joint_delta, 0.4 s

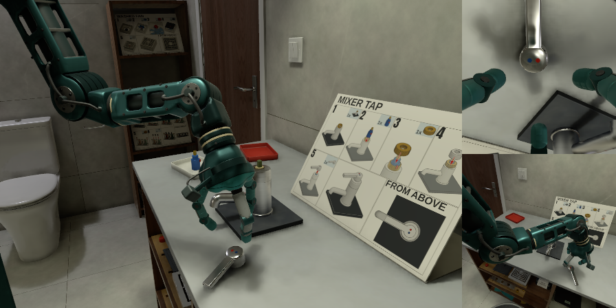R joints 63 15 82 -22 -68 -126, 272 -407 904, 18 3 -98, 35 93 9, 72, tips 0 -45 153, 39 23 153, -37 21 153. Torso joints 824. Camera -126 -830 1229, 65 70 -31, 72 -69 -4

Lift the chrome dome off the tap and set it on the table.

R371545553419343557498t500502500i498499500m500500500
